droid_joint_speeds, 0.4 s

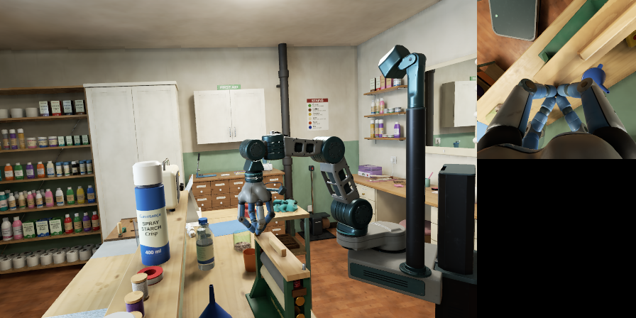R joints -57 -5 16 76 3 88 5, 338 486 243, 0 0 -100, 58 81 0, 5, tips 0 -13 154, 16 0 155, 0 11 153, -14 0 155. Torso joints 587. Base. Camera -196 1175 564, 65 -75 -10, -76 -65 -6

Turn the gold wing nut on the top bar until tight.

[-0.04, 0.05, 0.00, 0.00, 0.00, 0.00, 0.31, 1.00, 0.000, -0.009, 0.004, 0.013, 0.000, 0.009, 0.000, 0.015, 0.009, -0.016, 0.000, 0.010, 0.000, 0.000, 0.000, 0.000]
